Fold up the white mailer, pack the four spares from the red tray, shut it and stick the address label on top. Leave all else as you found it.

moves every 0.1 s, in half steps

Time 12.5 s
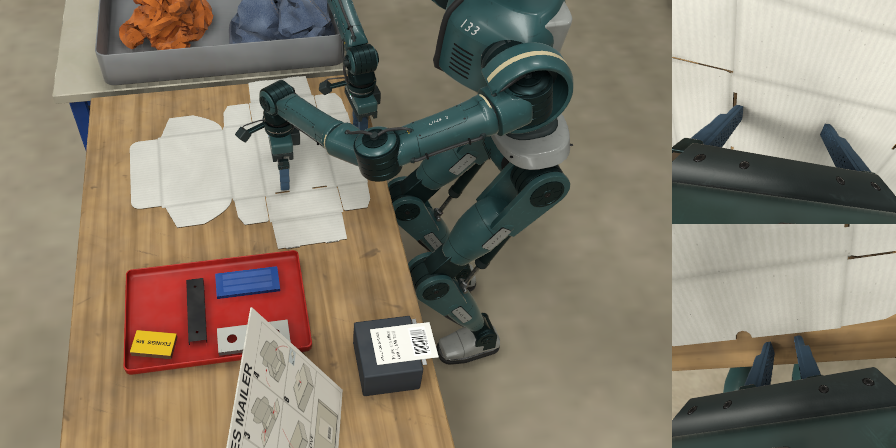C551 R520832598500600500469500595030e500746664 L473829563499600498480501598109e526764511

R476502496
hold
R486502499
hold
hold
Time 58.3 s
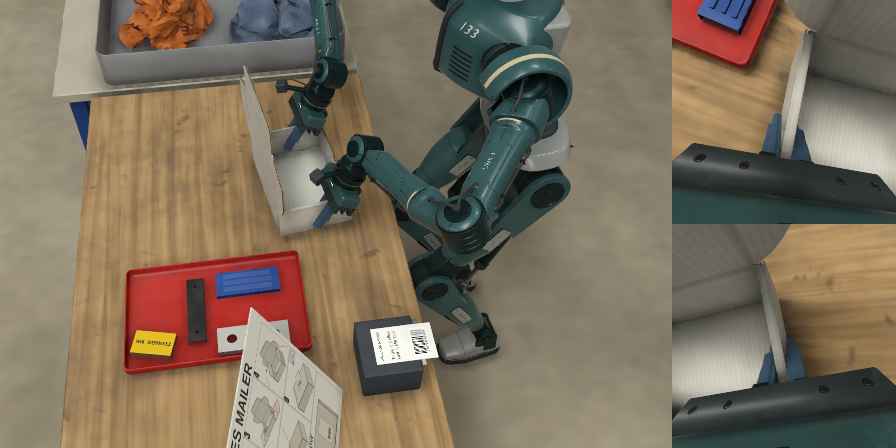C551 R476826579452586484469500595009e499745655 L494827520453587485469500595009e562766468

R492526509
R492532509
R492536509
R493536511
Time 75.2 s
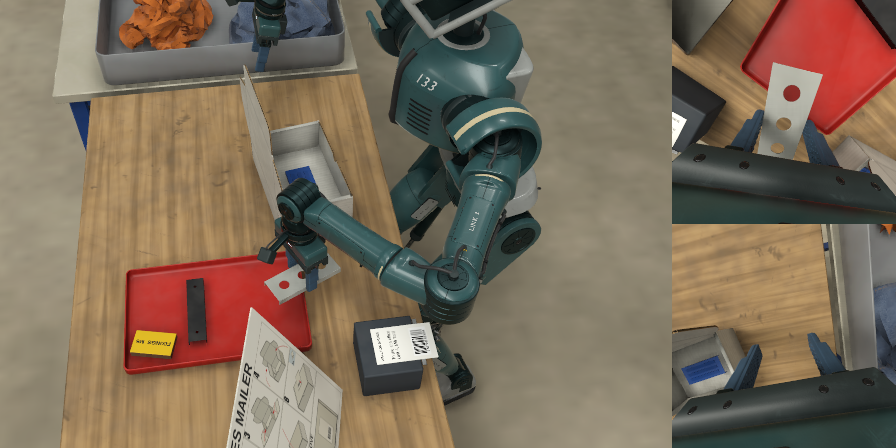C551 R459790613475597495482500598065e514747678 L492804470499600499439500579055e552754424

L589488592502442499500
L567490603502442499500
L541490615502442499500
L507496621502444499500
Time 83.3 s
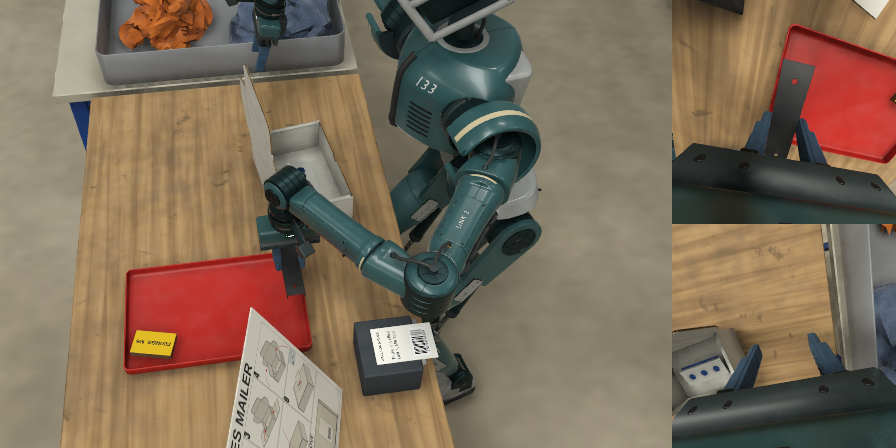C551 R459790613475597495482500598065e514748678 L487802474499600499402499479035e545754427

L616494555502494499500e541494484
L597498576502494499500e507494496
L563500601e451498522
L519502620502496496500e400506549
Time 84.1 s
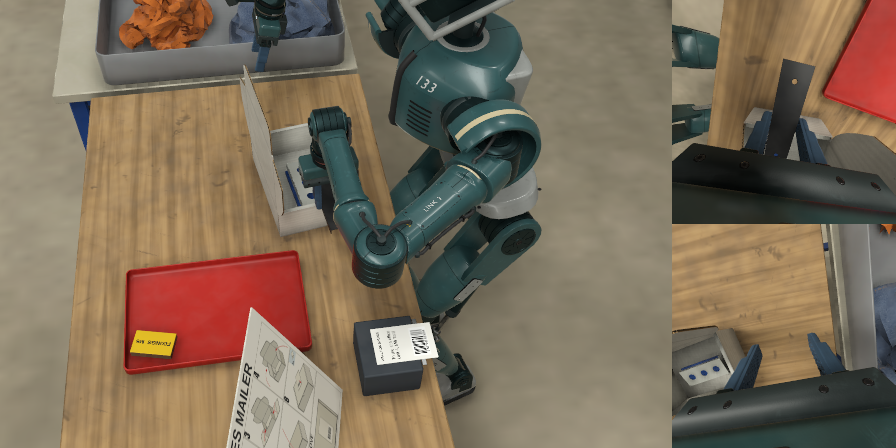C551 R459790613475597495482500598065e514748678 L501801515501600499404500472035e521754444

L453500625501496502500
L453500625501496502500
L457516614501496502500
L464542598
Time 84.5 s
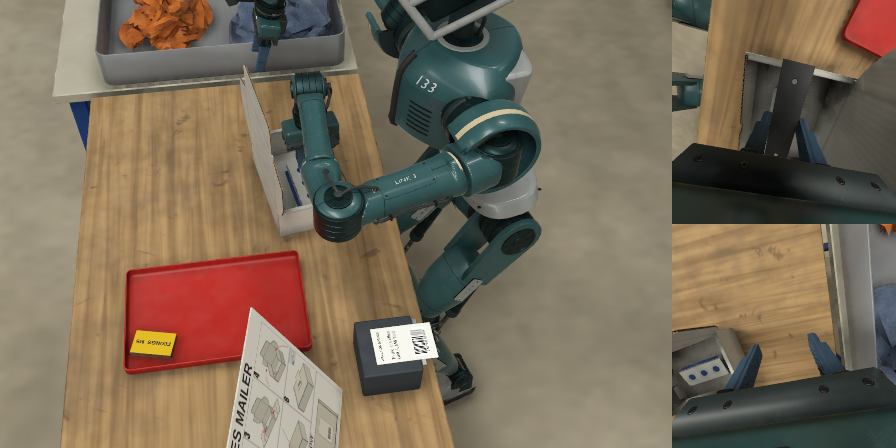C551 R459790613475597495482500598065e514748678 L492802541501600499405500469035e506754468

L474570566
L487590531
L495584507
L499556498
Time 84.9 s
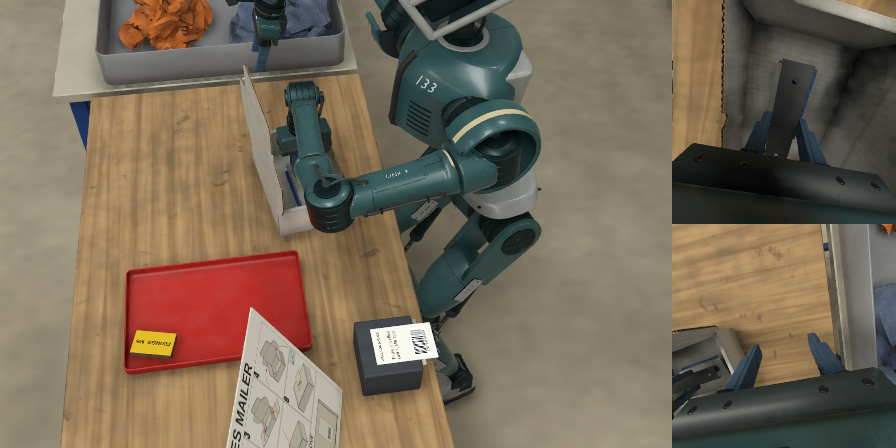C551 R459790613475597495482500598065e514748678 L488819549500600499405500469035e504762476

L499526498
L500508500
hold
hold
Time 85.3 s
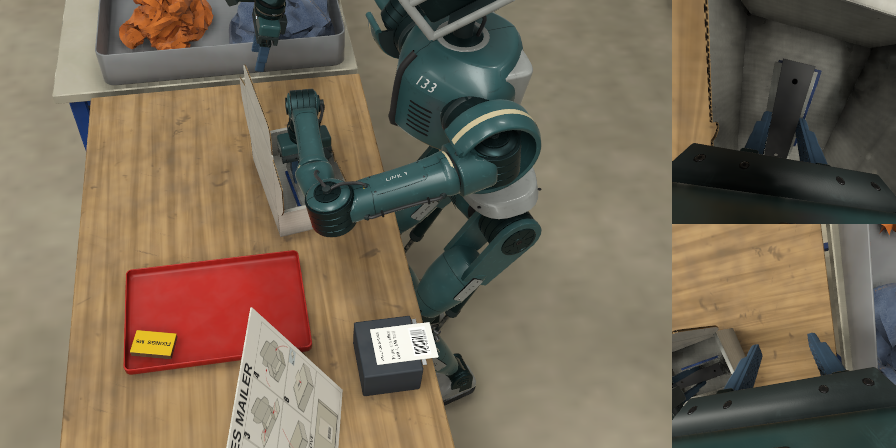C551 R459790613475597495482500598065e514748678 L488822549500600500405500469035e504764476

L500502500500500500514
L500496500
L500452500
L501404494500498500519
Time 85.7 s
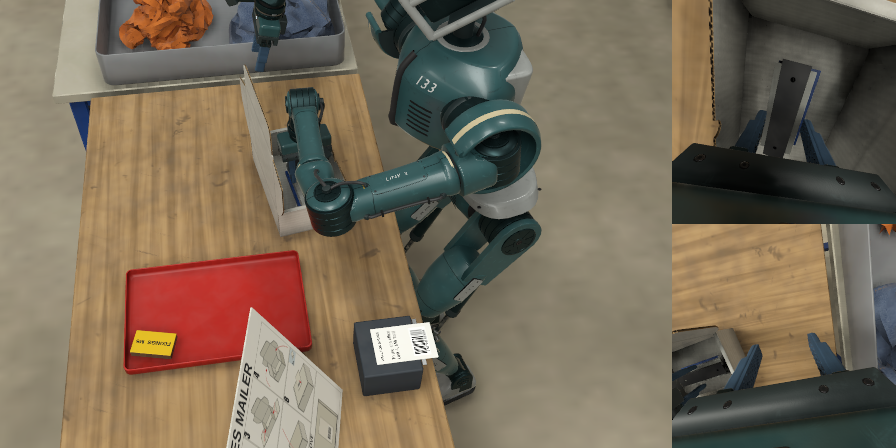C551 R459790613475597495482500598065e514748678 L488818549500600500405500469049e504762476

L507398468501494502500
L516420435504490502500
L522456404507488502500
L528484386507486502500
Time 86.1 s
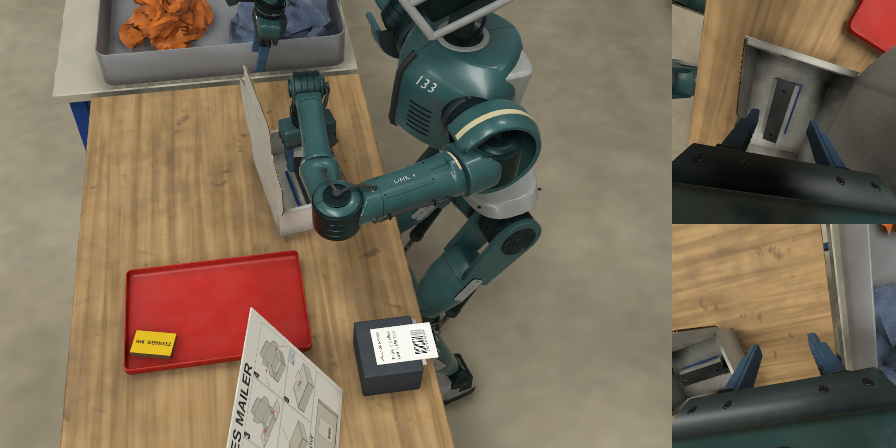C551 R459790613475597495482500598065e514748678 L491801538498600503407499463067e508754463

L531500378507484502500
L530502376508482504500
L528502378508482504500
L524502376508482504500
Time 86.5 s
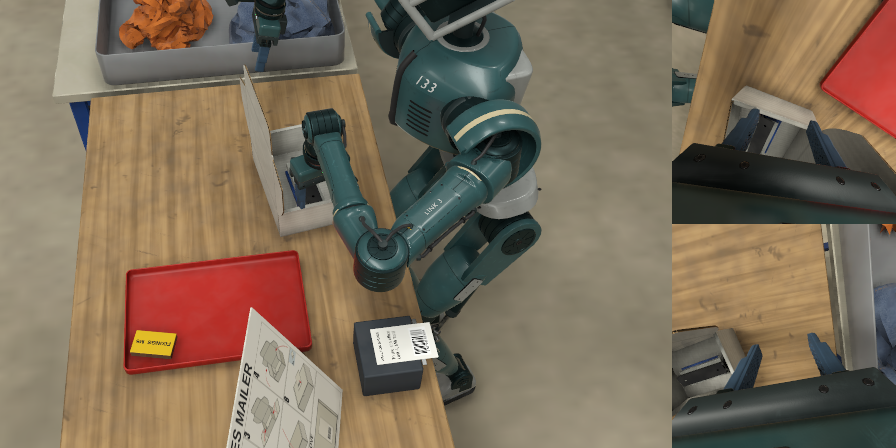C551 R459790613475597495482500598065e514748678 L497801512494599508412499452067e528756438

L506504378507480505500
L478506380508474506500
L445508393509470511500
L416508408509468514500
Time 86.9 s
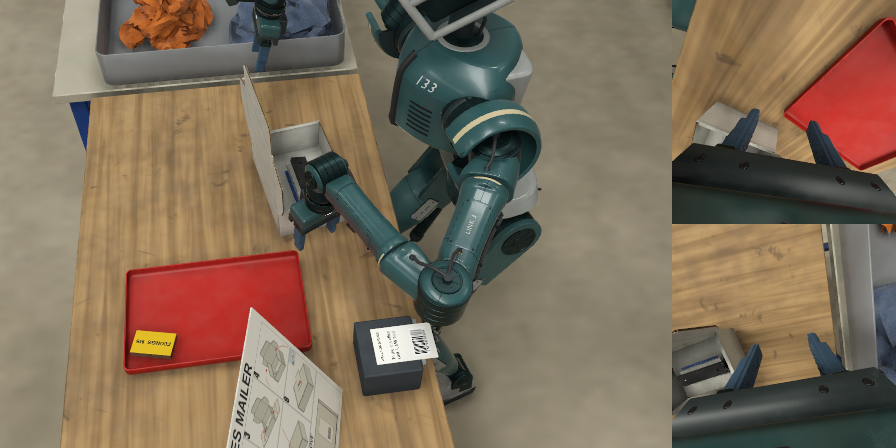C551 R459790613475597495482500598065e514748678 L493802488487598514422498437067e550757425

L396510425510466515500e510504497
L385510437508466516500e488506505
L382510442508468516500e469506513
L379510445508468516500
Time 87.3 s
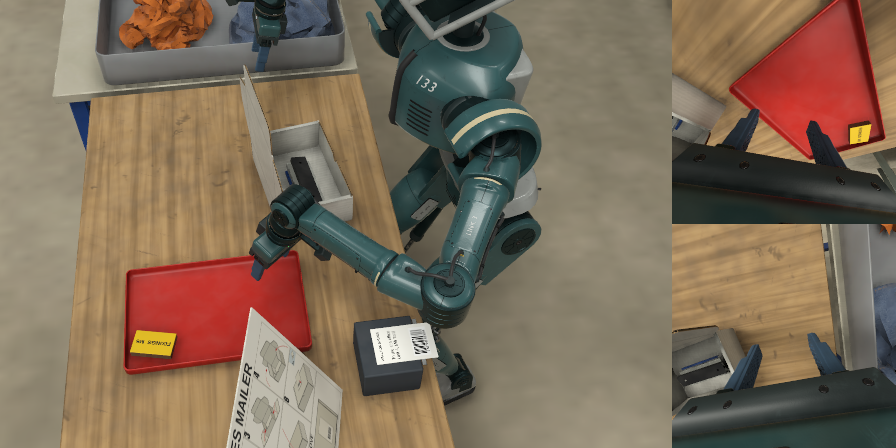C551 R459790613475597495482500598065e514748678 L470804473472595516440496420067e549758425

L379510445508466516500
L379508445508466516500
L380508446507466518500
L380508446507468518500
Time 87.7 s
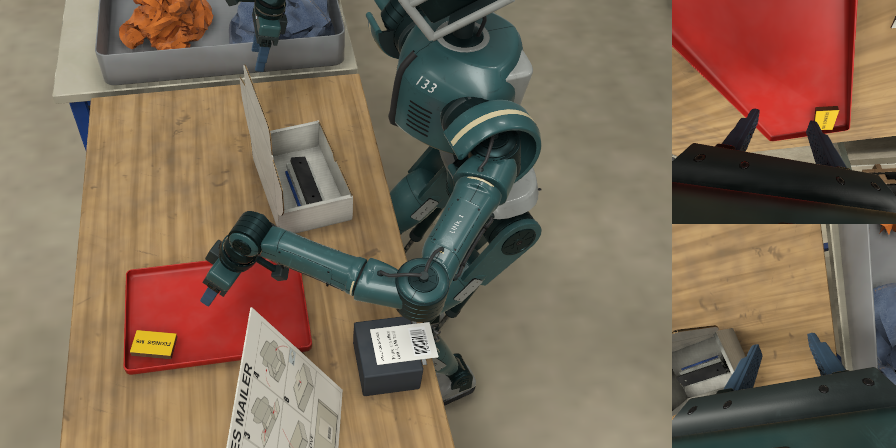C551 R459790613475597495482500598065e514748678 L445805460459590513461496408067e539761430

L382508445508468516500
L382512445508468516500
L391526450508470516500
L406538459507474515500
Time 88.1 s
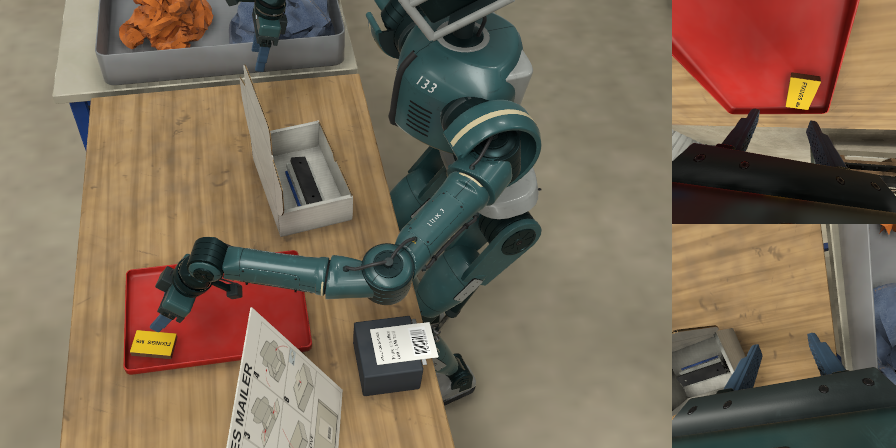C551 R459790613475597495482500598065e514748678 L421808448447584508483499401067e526764441

L445536478502484509500
L478524495
L494512502
hold
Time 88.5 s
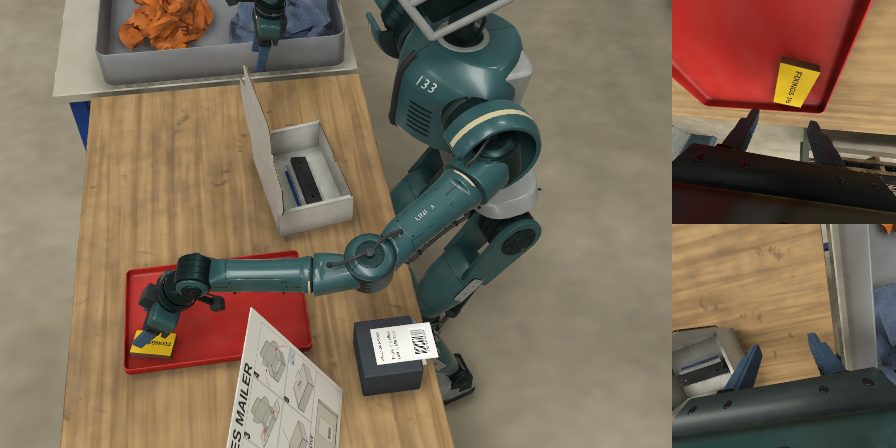C551 R459790613475597495482500598065e514748678 L414814445443582505490500400067e521766447

hold
hold
hold
hold
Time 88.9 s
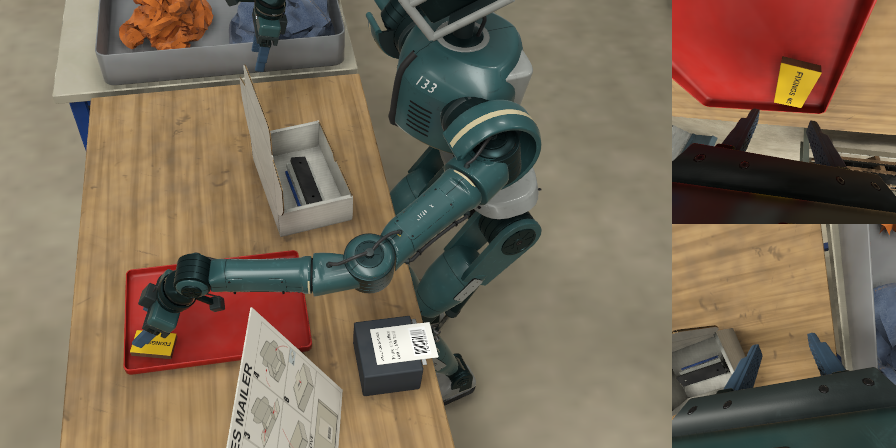C551 R459790613475597495482500598065e514748678 L414814445443582505490499400067e520766447

L499542498
L499578496
L499574496
L499540498501500502471
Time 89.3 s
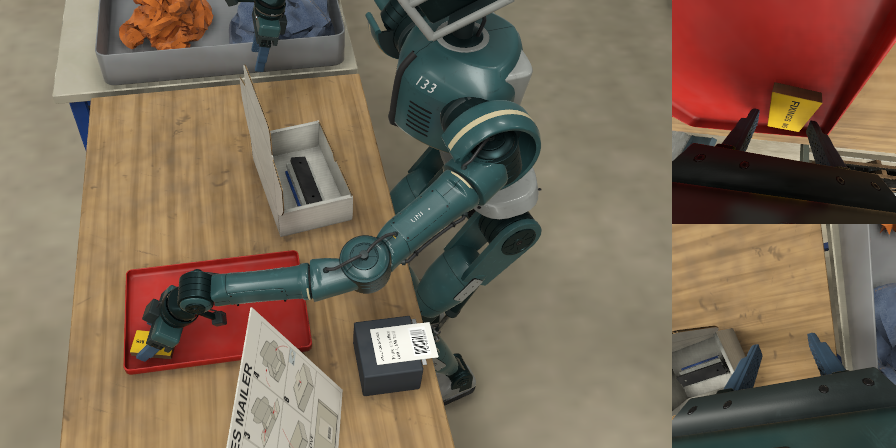C551 R459790613475597495482500598065e514748678 L414826445443582505490500400067e519771450

L499514498
hold
L500500497
L502492499
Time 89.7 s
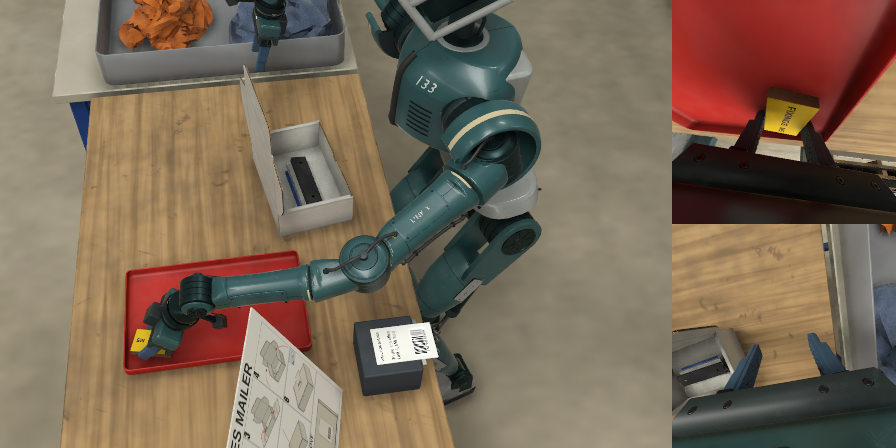C551 R459790613475597495482500598065e514748678 L414827444443582506490500400049e519772451

L503446500
L507398505500502500500
L537396519500512500500
L570428538500520500500
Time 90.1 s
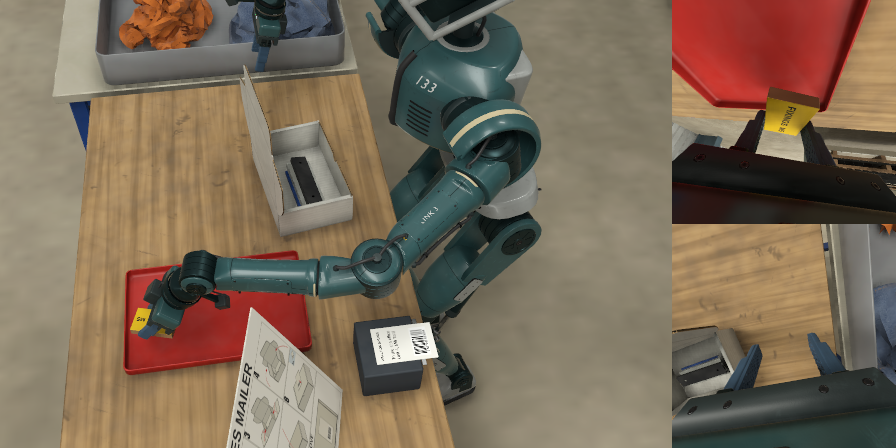C551 R459790613475597495482500598065e514748678 L419810447443582508485500401049e523766444

L597458552500528500500
L611478561502532499500
L620490567502536499500
L624492568502536499500
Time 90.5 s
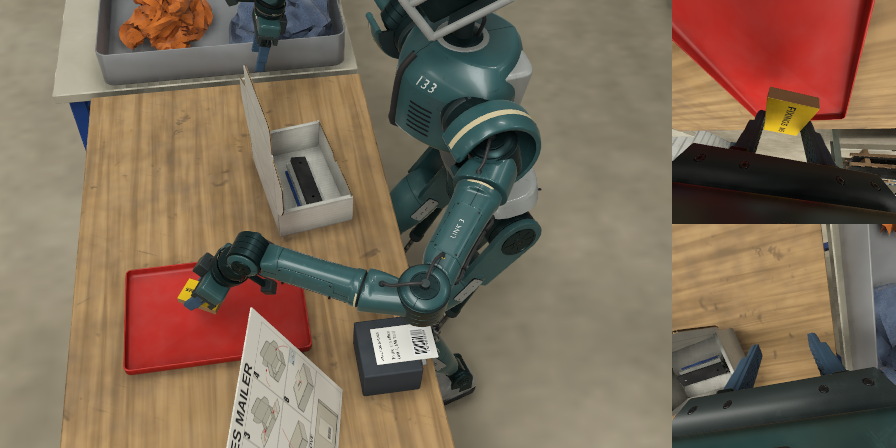C551 R459790613475597495482500598065e514748678 L442805460446582520463499407049e542765430

L623492567502536499500e585488461
L623492567502536499500
L623492567502536499500
L624492568502536499500
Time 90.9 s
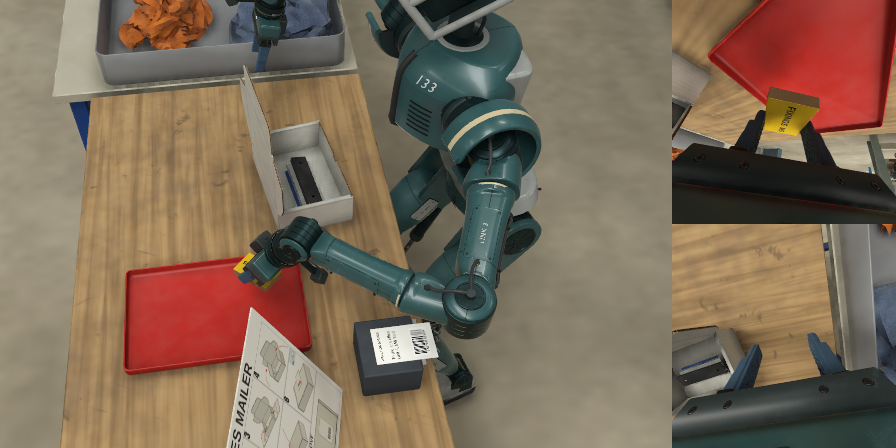C551 R459790613475597495482500598065e514748678 L468803474453582533441499419049e559763423

L622492568502536499500
L621492571500536497500
L610492585500538497500
L591492604502538499500
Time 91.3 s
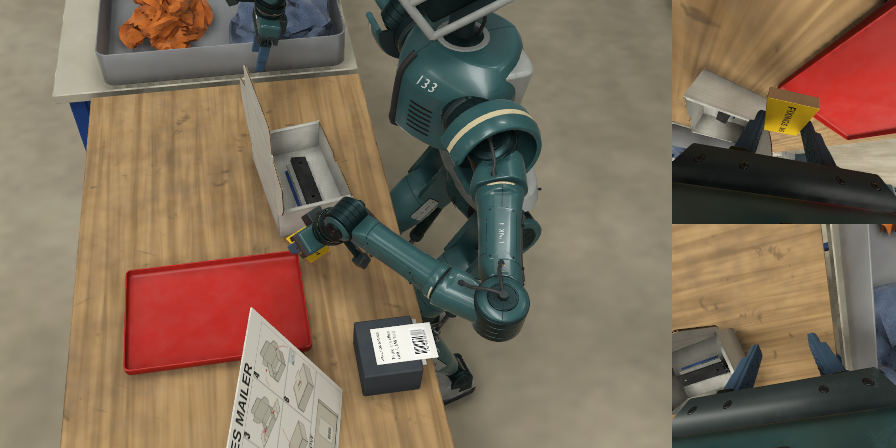C551 R459790613475597495482500598065e514748678 L492802490463582544422499437049e572760420

L554496619502532499500e448508507
L521498631502528499500e397524523
L492498637502524499500e364532540
L479498637503520500500e358530558
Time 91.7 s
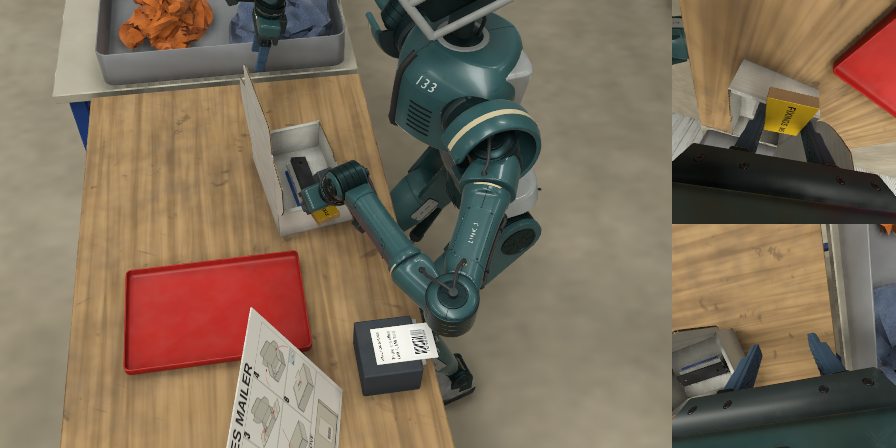C551 R459790613475597495482500598065e514748678 L495801517473582550412500453049e553765425

L471498634501518502500
L471498631501518502500
L471508628500516500500
L472522620500514500500
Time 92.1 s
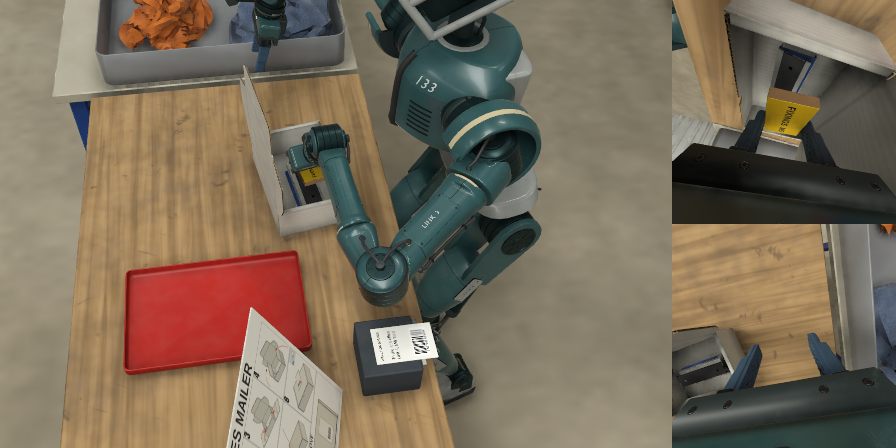C551 R459790613475597495482500598065e514748678 L489803544480582553407500464049e526769442

L479550588501512502500
L490584545
L496580511
L500550500
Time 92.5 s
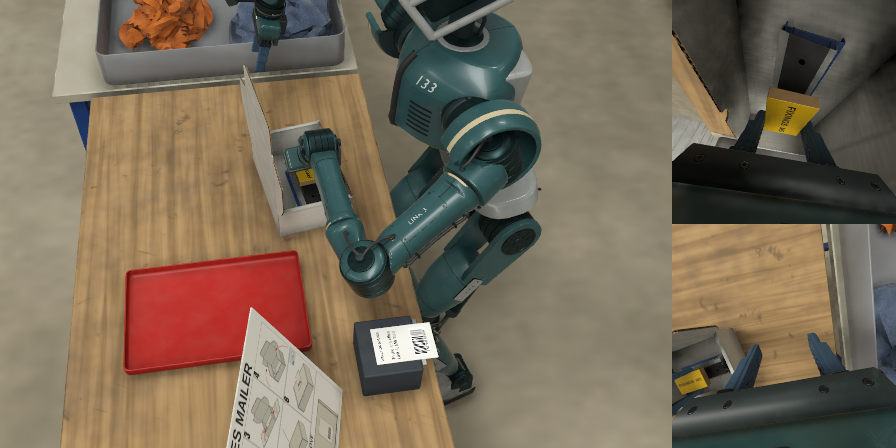C551 R459790613475597495482500598065e514748678 L487817553482582554405500468049e520778453

L500522497
L500508497
hold
hold
R481498505499476498500 L500502500500500500515
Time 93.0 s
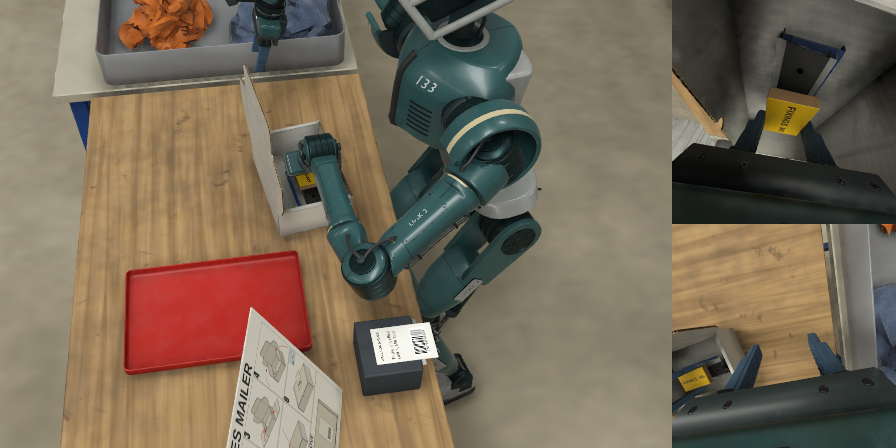C551 R459790613475597495482500598065e514748678 L487818553481582554405500468049e521779452

R464496509497452497500 L500496500
R453496513497442497500 L500456500e487470497
R455496511496442498500 L503412500496500501460
R455496511496442498500 L522410495477498506460
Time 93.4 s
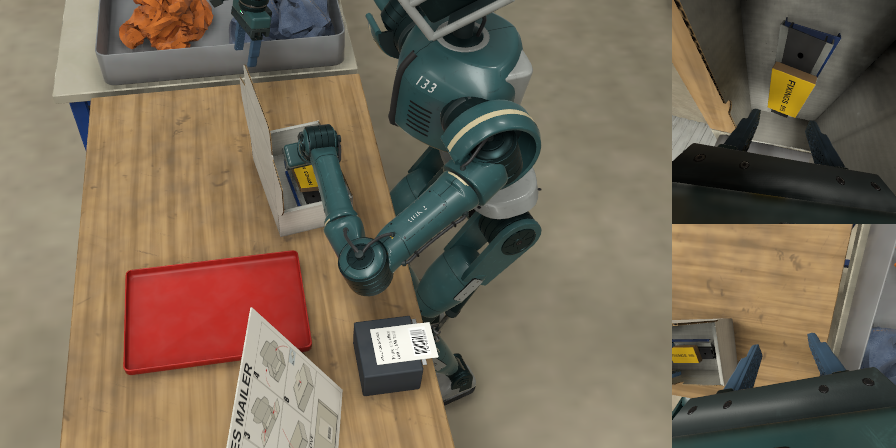C551 R450789616481597485447503585065e513747678 L487810553481582553405499468062e519774452

R453496513496440498500 L541430487459496513460
R455496514496440498500 L553460482447494518460
R461496512496444498500 L552480481447494518460
R474496509499464498500 L533492486463496512465
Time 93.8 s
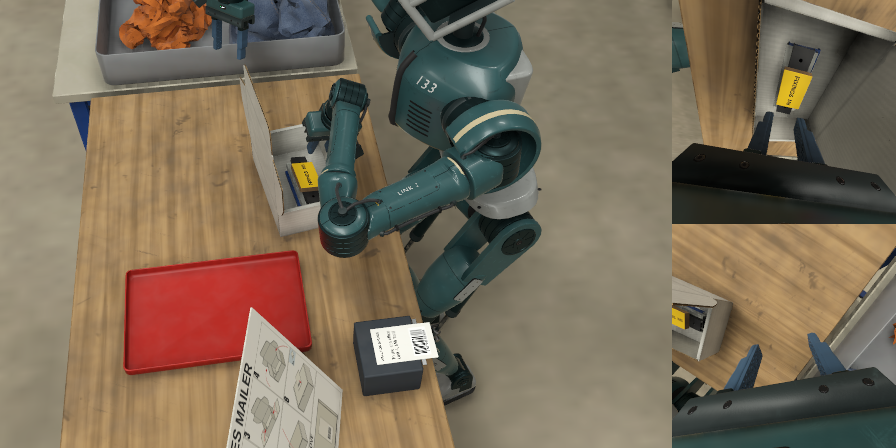C551 R441789618492597476417507555065e507744674 L497799550470593523408478469026e508757463

L511498494485498504500
hold
hold
hold
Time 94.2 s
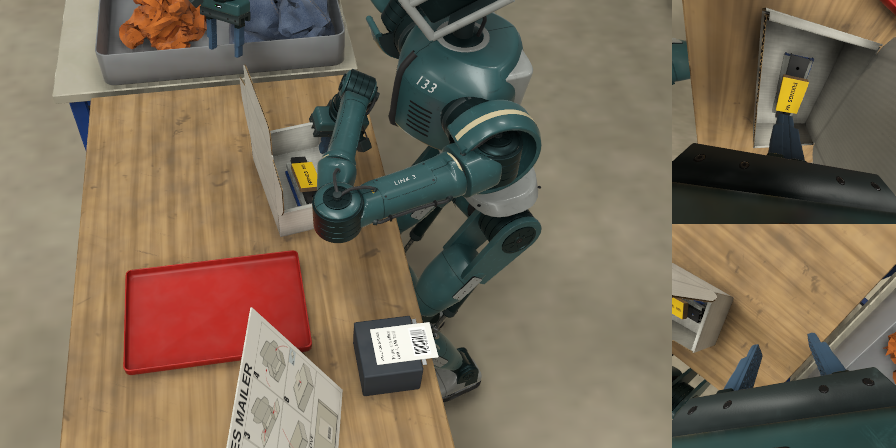C551 R440788619494597476414507550065e506743674 L498799549468593517408474469000e507755466

hold
hold
B496500503
B485501510
B469502521
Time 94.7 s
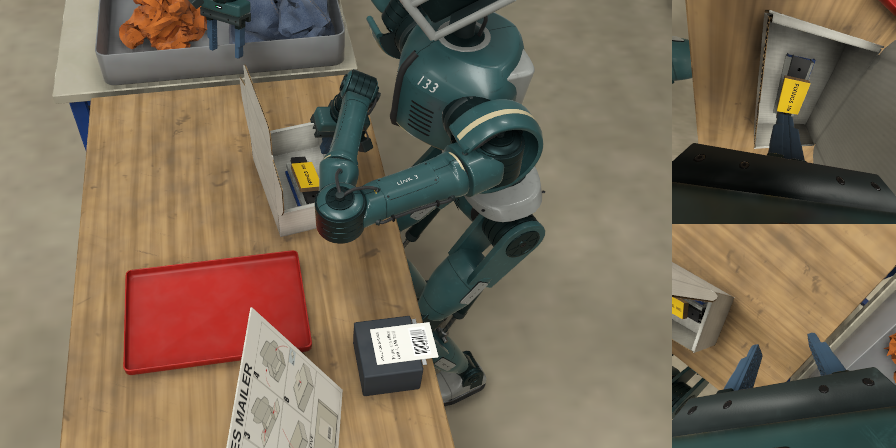C551 R441789618494597476413507549065e506743674 L500799549468593516409474468000e510755466

B454502531
B446502537
B442501539
B447501536
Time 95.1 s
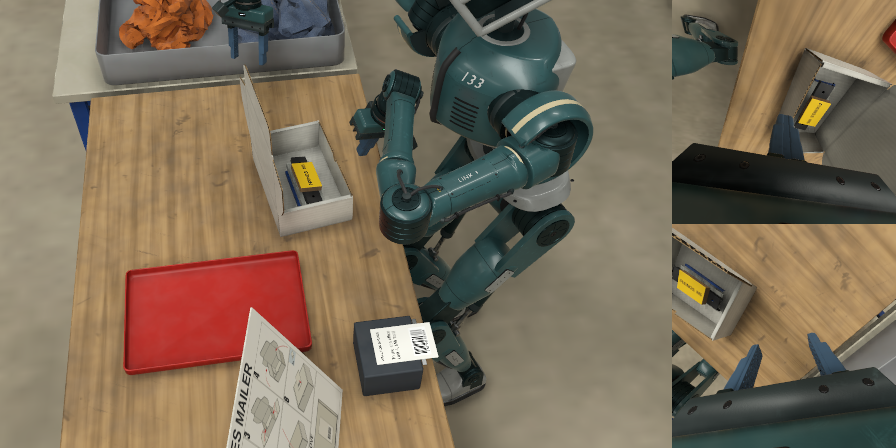C551 R456788610497597475409507540065e515743672 L522799547466593513412474459000e540755466

B456501530
B469502521
B485501511
hold
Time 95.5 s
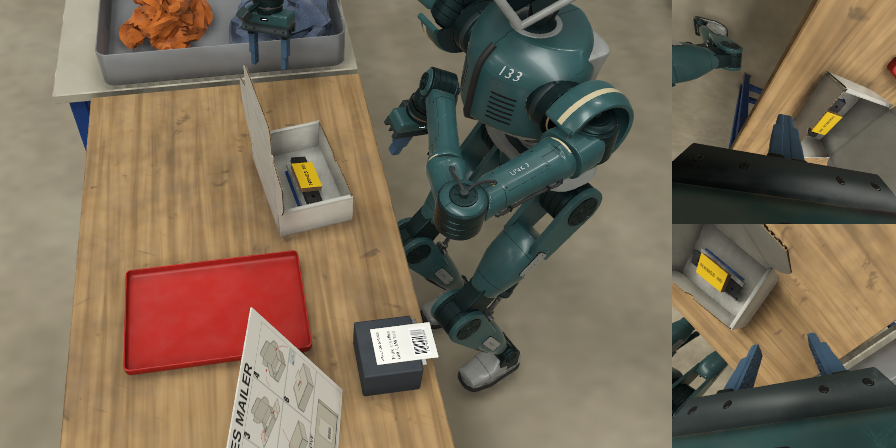C551 R467788606498597475406507534065e522743672 L537799548465593511415474454000e560755467

hold
hold
hold
hold
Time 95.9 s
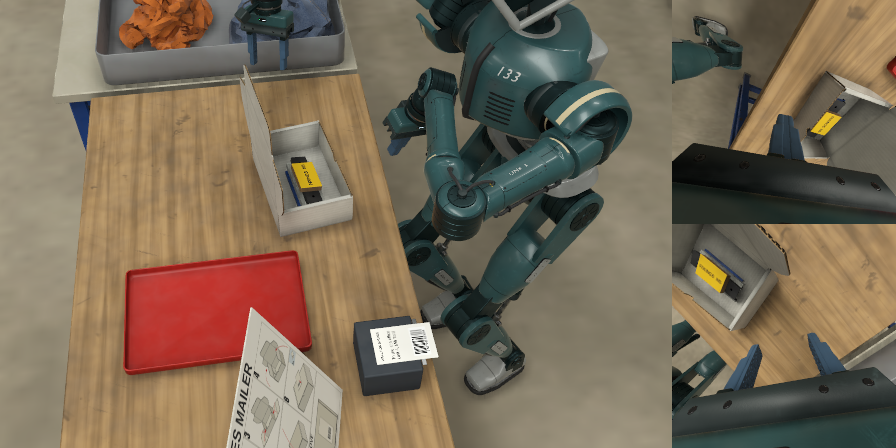C551 R466788606498597475406507534065e521743672 L536799548465593511415474454000e559755467

hold
R493504495481490505500 L471502503500504500500
R490506491461480509500 L443504506500510500500
R487508490451474512500 L430506509500512500500
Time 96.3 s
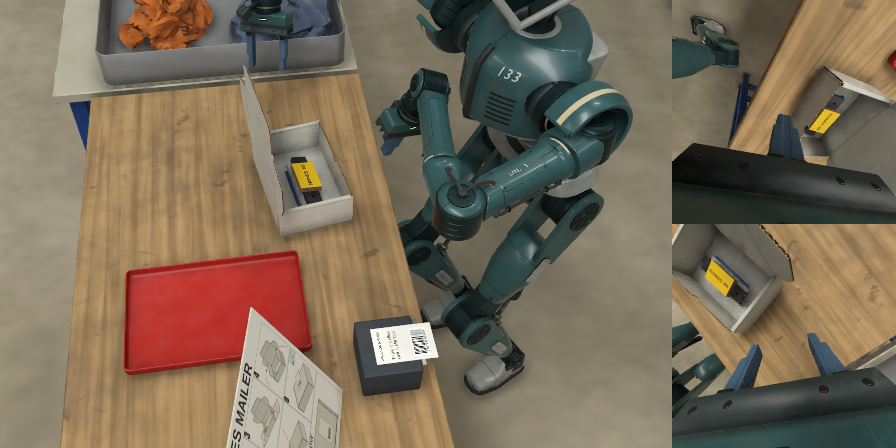C551 R465789605498593463404508527065e524746674 L530799548466593512414474456000e559755468

R487506487451474512500 L430506509500512500500
R490506488451474512500 L431506508500512500500
R490506491451476512500 L428506508500512500500
R488504492452476514500 L428506508500512500500
